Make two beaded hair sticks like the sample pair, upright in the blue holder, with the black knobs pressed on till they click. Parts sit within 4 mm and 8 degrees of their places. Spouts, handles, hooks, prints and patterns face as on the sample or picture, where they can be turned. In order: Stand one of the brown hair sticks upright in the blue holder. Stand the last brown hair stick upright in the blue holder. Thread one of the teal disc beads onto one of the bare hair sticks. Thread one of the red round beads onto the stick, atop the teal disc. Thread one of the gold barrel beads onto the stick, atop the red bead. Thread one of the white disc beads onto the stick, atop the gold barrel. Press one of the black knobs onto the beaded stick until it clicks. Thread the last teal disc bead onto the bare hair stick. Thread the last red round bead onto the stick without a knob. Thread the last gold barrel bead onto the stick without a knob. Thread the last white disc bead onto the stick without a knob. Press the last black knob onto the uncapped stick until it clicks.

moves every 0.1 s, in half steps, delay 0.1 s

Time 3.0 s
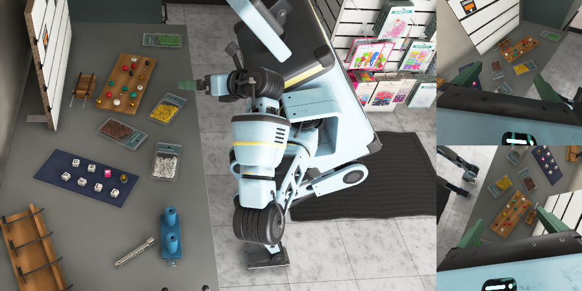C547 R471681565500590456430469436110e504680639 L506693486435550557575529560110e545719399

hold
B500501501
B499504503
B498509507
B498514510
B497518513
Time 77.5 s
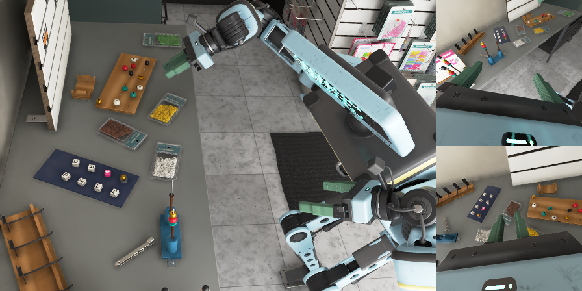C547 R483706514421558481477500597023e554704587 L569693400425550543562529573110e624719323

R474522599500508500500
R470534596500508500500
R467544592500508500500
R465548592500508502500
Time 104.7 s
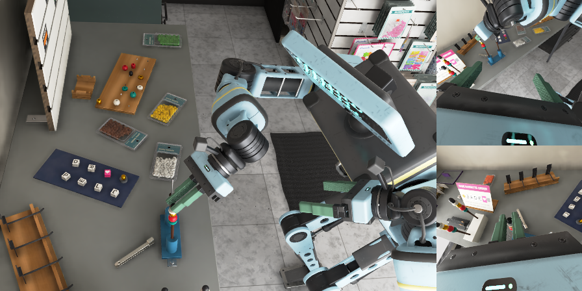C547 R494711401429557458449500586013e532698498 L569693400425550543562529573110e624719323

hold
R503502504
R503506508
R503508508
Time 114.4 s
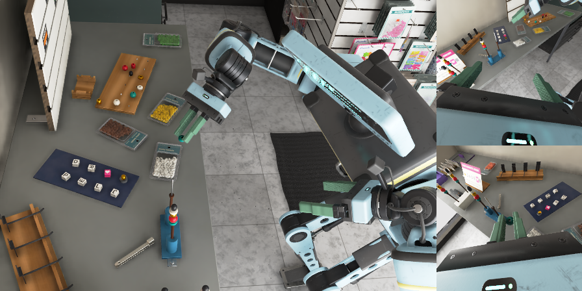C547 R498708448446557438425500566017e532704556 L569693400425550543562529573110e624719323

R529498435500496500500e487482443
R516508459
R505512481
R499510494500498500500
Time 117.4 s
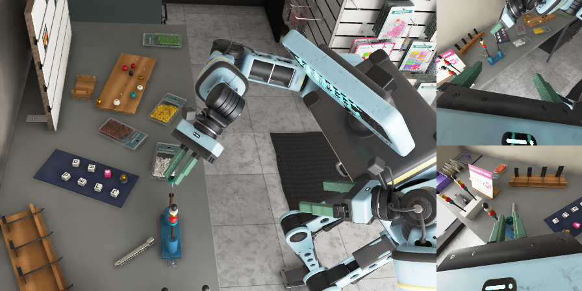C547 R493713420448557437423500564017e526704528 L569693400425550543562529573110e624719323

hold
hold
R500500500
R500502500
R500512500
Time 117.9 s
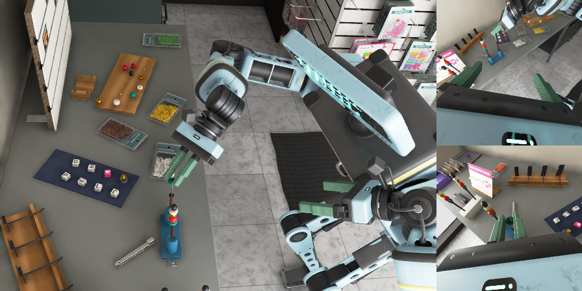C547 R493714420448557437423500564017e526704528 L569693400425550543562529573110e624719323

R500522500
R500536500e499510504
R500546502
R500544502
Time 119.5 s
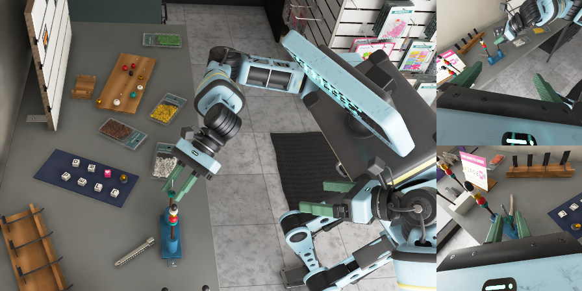C547 R493728420447557437423500564027e525711530 L569693400425550543562529573110e624719323

R502496500
R502490502
R505478505500502500500
R508452511502506500500
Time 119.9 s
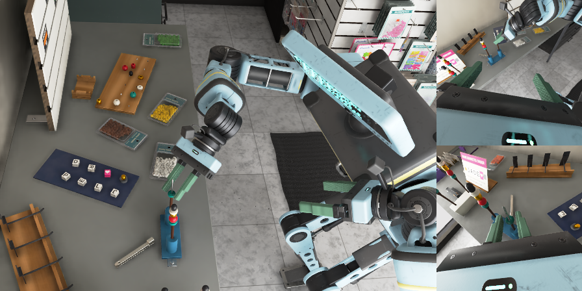C547 R493726421447557437423500564027e525711530 L569693400425550543562529573110e624719323

R509430517502508498500
R506424525502512498500
R500434538502516498500e508454515
R489464558500516498500e508470539
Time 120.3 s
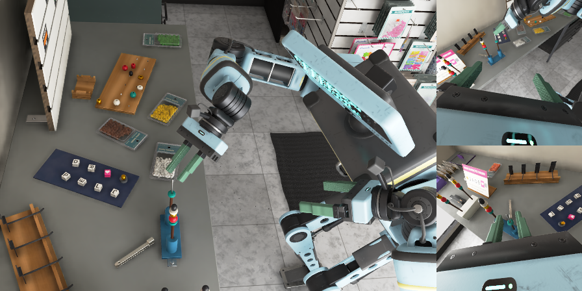C547 R495710427442559443430500571027e527701531 L569693400425550543562529573110e624719323

R477492578500516498500e509496557
R469512592501516496500
R468520598501516496500
R468524598502514498500
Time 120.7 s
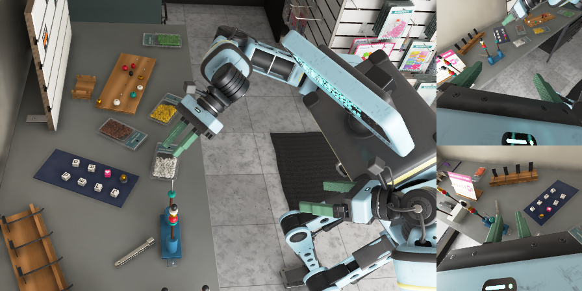C547 R490710443438560450438501578027e528701542 L569693400425550543562529573110e624719323

R467522600502514498500
R466522598502516498500e525516573
R468522598502516498500e529512569
R468522598502516498500e532510566
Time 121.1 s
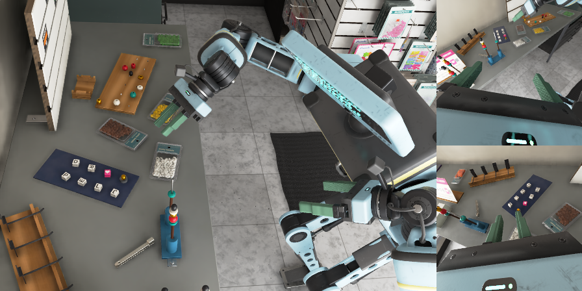C547 R483715465433561458447502585027e533705558 L569693400425550543562529573110e624719323

R468522598502516498500
R467522600502516498500
R468524598502516498500
R467522600500516498500
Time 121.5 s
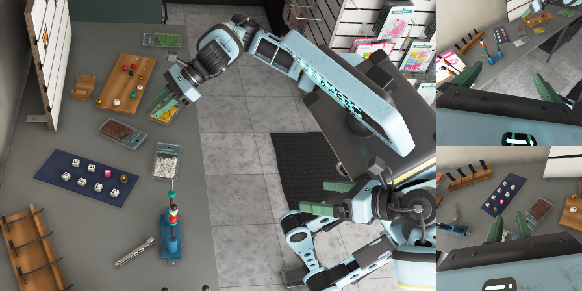C547 R475721490430563468459501591027e542710575 L569693400425550543562529573110e624719323

R467522600500516498500
R469522600502516498500e539508545
R468522598502516498500e536504537
R468520598502516498500e536508535
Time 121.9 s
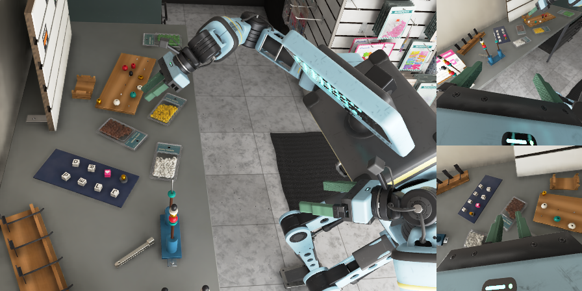C547 R469725509427564475469501595027e549712583 L569693400425550543562529573110e624719323

R469524600501516496500e530508528
R470522598501516496500e528506524
R470520598500516498500e528506522
R468522598500516498500e525506520
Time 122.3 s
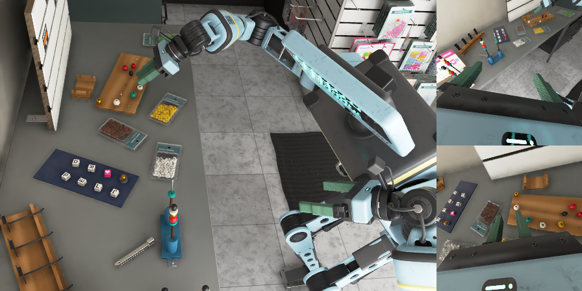C547 R462730531427566485481501598027e556713590 L569693400425550543562529573110e624719323

R468522598502516498500e520504515
R468522598502516498500
R469522600502516500500
R470524598502516498500
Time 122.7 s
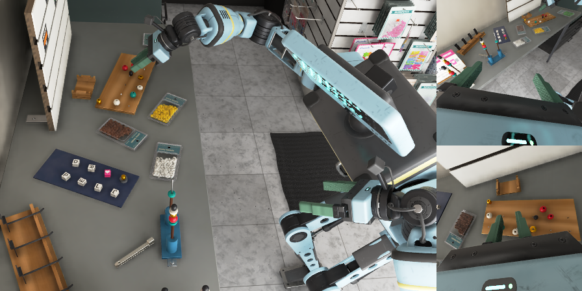C547 R455735553427568494493501600027e561715593 L569693400425550543562529573110e624719323

R472522593500516498500
R473530575502516498500
R478536554502514498500
R484534527502510500500
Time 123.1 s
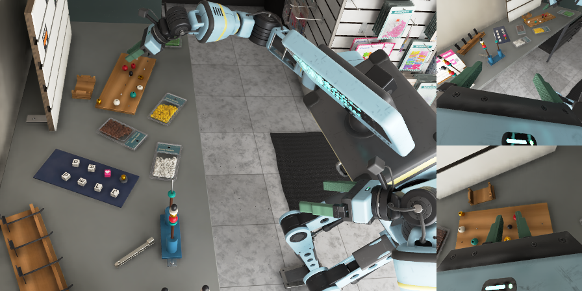C547 R449741572428569503505500600027e562716594 L569693400425550543562529573110e624719323

R491524509500506500500
R496512501500504500500
hold
hold
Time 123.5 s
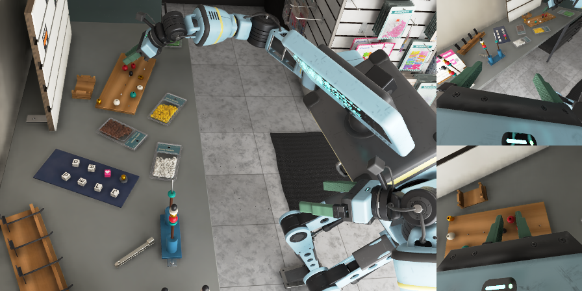C547 R448745574428569507509500600027e560717593 L569693400425550543562529573110e624719323

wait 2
R496512499
R492526499500498500500
R488536500
R488538502
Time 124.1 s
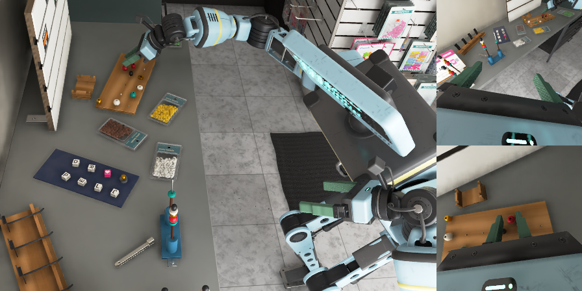C547 R447748574428569506509500600027e560718592 L569693400425550543562529573110e624719323

R492530499
R496516501
hold
hold
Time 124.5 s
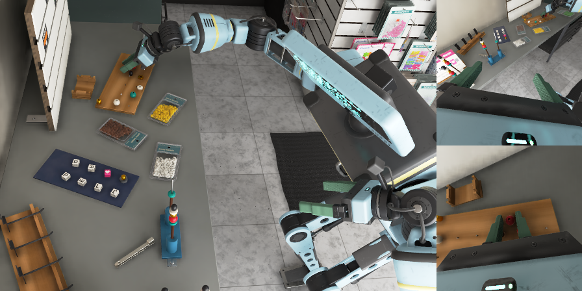C547 R445754574428569506508500600027e559720591 L569693400425550543562529573110e624719323

R500500500500500500493
hold
hold
R500500500500500500493
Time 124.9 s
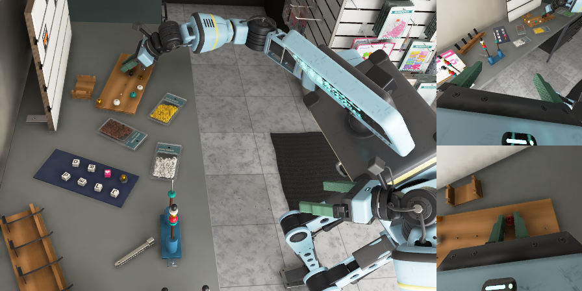C547 R445754574428569506508500600020e559720591 L569693400425550543562529573110e624719323

hold
hold
hold
R500500500500500500493
R500500500500500500504
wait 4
R502490500e498492500
R503480495e498488500
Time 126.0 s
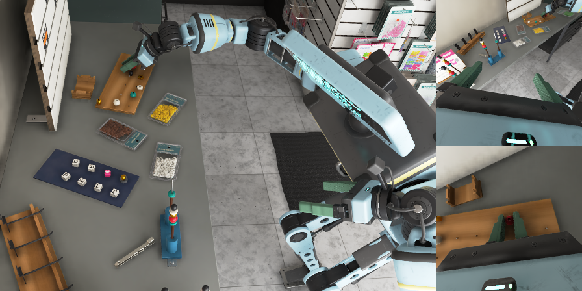C547 R445754574428569506508500600019e558720591 L569693400425550543562529573110e624719323

R509470478500496500500
R515466455500492500500
R524466432500488500500
R531468412500484500500
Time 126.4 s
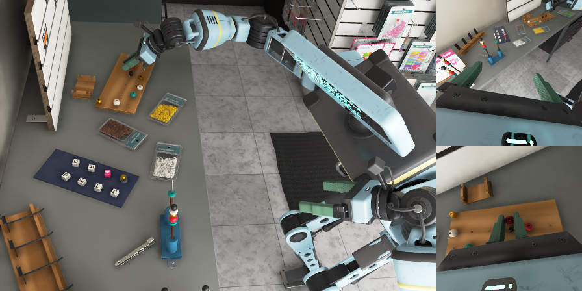C547 R447747567428569503504500600019e559718592 L569693400425550543562529573110e624719323

R536468402500482500500
R535468400500480498500
R535470400500480498500e486488490
R535470400500482500500e481486485
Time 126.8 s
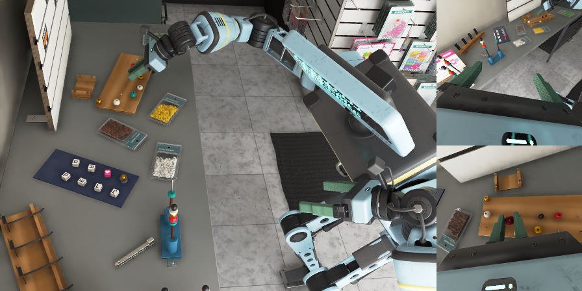C547 R455740546428569493490500600019e558717591 L569693400425550543562529573110e624719323

R537470399500482500500e479490483
R538470401500482500500e474492478
R537472399500480500500e470490472
R536470402500482500500e469488470
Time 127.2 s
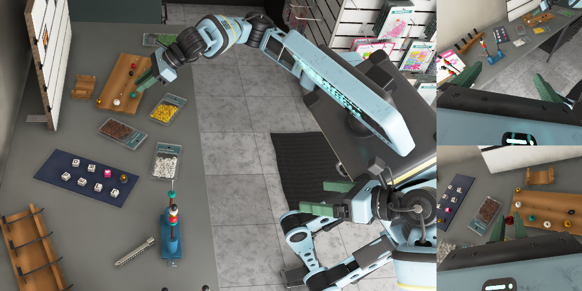C547 R463734524430569484477499597019e554714587 L569693400425550543562529573110e624719323

R535470400500482500500e467488467
R537470399500482500500e466484463
R537470399500482498500
R538468401500482498500
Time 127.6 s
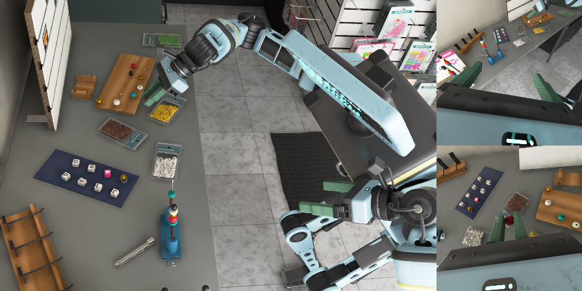C547 R471727501433569474464499593019e546711580 L569693400425550543562529573110e624719323

R537470399500480500500
R537468399500480500500
R538470401500482500500e467476442
R538470401500482500500e471470440
